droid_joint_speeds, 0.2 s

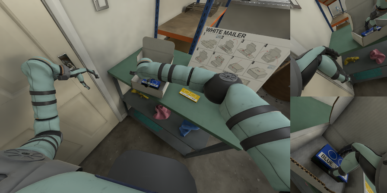R joints 95 8 -83 60 79 -93 121, 583 91 46, 0 0 -100, 97 -24 0, 50, tips 12 8 104, 18 71 106, 3 72 105. L joints 18 40 32 113 106 -119 45, 447 394 122, 3 -35 -94, -99 13 -8, 68, tips 12 1 104, 18 -80 106, 3 -80 105. Torso joints 234. Base. Camera 141 20 499, 57 15 -81, 21 -98 -3

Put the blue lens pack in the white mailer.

[0.00, 0.00, 0.00, 0.00, 0.00, 0.00, 0.00, 0.56, -0.006, -0.022, 0.004, 0.004, 0.012, 0.003, 0.000, 0.008, 0.002, 0.05, -0.04, -0.03, -0.03, 0.01, 0.01, -0.13, 0.18, 0.000, -0.018, -0.002, 0.000, 0.012, 0.003, 0.000, 0.017, 0.000, 0.000, 0.000, 0.000, 0.00]
